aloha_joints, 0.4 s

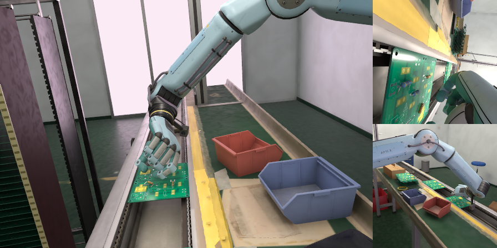R joints -41 70 -16 64 -102 -83 -18, 732 495 23, 6 80 -60, -100 10 2, 20, tips 17 22 106, 17 72 107, 7 44 74, -10 41 66, -21 39 60. Torso joints 564. Camera 272 809 302, 68 -67 -30, -72 -69 -10
[-0.712, 1.216, -0.272, 1.117, -1.774, -1.447, -0.314, 0.21, 0.017, 0.022, 0.106, 0.017, 0.072, 0.107, 0.007, 0.044, 0.074, -0.010, 0.041, 0.066, -0.021, 0.039, 0.060, 0.564]

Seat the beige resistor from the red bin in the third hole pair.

[-0.685, 1.300, -0.255, 0.998, -1.813, -1.529, -0.392, 0.21, 0.017, 0.022, 0.106, 0.017, 0.071, 0.107, 0.007, 0.044, 0.074, -0.010, 0.040, 0.065, -0.021, 0.039, 0.059, 0.564]
